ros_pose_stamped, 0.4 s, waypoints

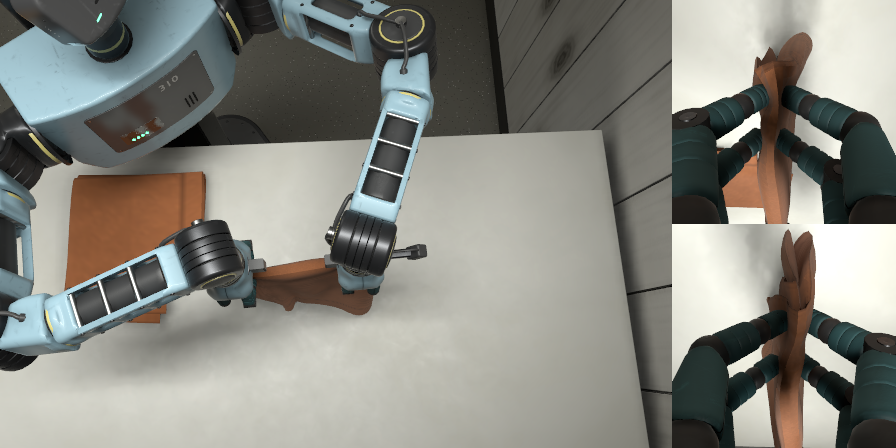R 420 -49 285, 0 0 -100, -86 51 0, 4, tips 18 -3 128, 19 18 129, -19 13 128, -19 -8 127. L 516 108 285, 0 0 -100, 86 -51 0, 3, tips 18 4 128, 19 -15 130, -19 -20 129, -19 -1 128. Base. Camera 601 9 1188, -18 12 -98, 59 81 0
right_pose: {position: {x: 0.4196, y: -0.0486, z: 0.2853}, orientation: {x: 0.495, y: -0.869, z: 0.000, w: 0.001}}
right_gripper: {position: 0.0041}
right_thumb: {thumb_x: 0.0182, thumb_y: -0.0028, thumb_z: 0.1283}
right_index: {index_x: 0.0186, index_y: 0.0175, index_z: 0.1290}
right_middle: {middle_x: -0.0186, middle_y: 0.0130, middle_z: 0.1282}
right_ring: {ring_x: -0.0186, ring_y: -0.0085, ring_z: 0.1267}
left_pose: {position: {x: 0.5165, y: 0.1083, z: 0.2853}, orientation: {x: 0.869, y: 0.494, z: 0.000, w: 0.001}}
left_gripper: {position: 0.0031}
left_thumb: {thumb_x: 0.0185, thumb_y: 0.0039, thumb_z: 0.1285}
left_index: {index_x: 0.0186, index_y: -0.0153, index_z: 0.1301}
left_middle: {middle_x: -0.0186, middle_y: -0.0204, middle_z: 0.1293}
left_ring: {ring_x: -0.0186, ring_y: -0.0011, ring_z: 0.1284}
base: {forward: 0.0000, left: 0.0000, turn_left: 0.000}

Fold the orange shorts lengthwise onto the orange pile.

right_pose: {position: {x: 0.4194, y: -0.0488, z: 0.2857}, orientation: {x: 0.495, y: -0.869, z: 0.000, w: 0.000}}
right_gripper: {position: 0.0000}
right_thumb: {thumb_x: 0.0183, thumb_y: 0.0165, thumb_z: 0.1169}
right_index: {index_x: 0.0186, index_y: -0.0135, index_z: 0.1120}
right_middle: {middle_x: -0.0186, middle_y: -0.0130, middle_z: 0.1134}
right_ring: {ring_x: -0.0186, ring_y: 0.0129, ring_z: 0.1141}
left_pose: {position: {x: 0.5163, y: 0.1085, z: 0.2858}, orientation: {x: 0.869, y: 0.494, z: 0.000, w: 0.001}}
left_gripper: {position: 0.0000}
left_thumb: {thumb_x: 0.0186, thumb_y: -0.0145, thumb_z: 0.1165}
left_index: {index_x: 0.0186, index_y: 0.0180, index_z: 0.1095}
left_middle: {middle_x: -0.0186, middle_y: 0.0089, middle_z: 0.1153}
left_ring: {ring_x: -0.0186, ring_y: -0.0300, ring_z: 0.1051}
base: {forward: -0.0001, left: -0.0002, turn_left: 0.000}
